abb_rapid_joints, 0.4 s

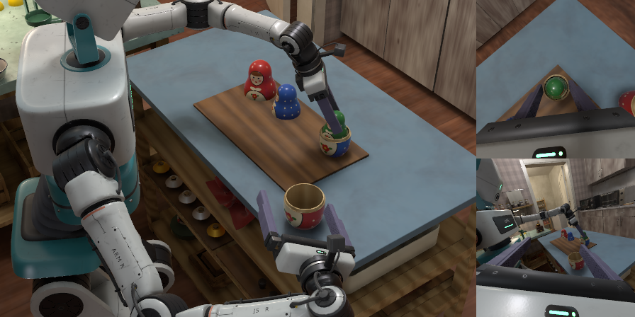R joints 29 55 3 72 -41 107 -48, 428 -339 280, 2 100 -7, 92 -5 -39, 128. L joints 83 25 -81 77 -112 76 41, 641 111 110, 39 -9 -92, -20 -98 1, 67. Torso joints 291. Camera 185 -1261 1214, 11 75 -65, 98 -17 -3
T_ROB_R: MoveAbsJ [28.8,55.2,2.8,71.8,-40.8,106.6,-47.6], vmax, fine, tool0;
T_ROB_R: g_MoveTo 128.0;
T_ROB_L: MoveAbsJ [83.3,25.2,-81.0,77.3,-112.1,76.2,41.0], vmax, fine, tool0;
T_ROB_L: g_MoveTo 67.0;
Set_torso [291.4];

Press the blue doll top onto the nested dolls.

T_ROB_L: MoveAbsJ [84.1,25.2,-80.7,77.3,-111.6,77.0,40.8], vmax, fine, tool0;
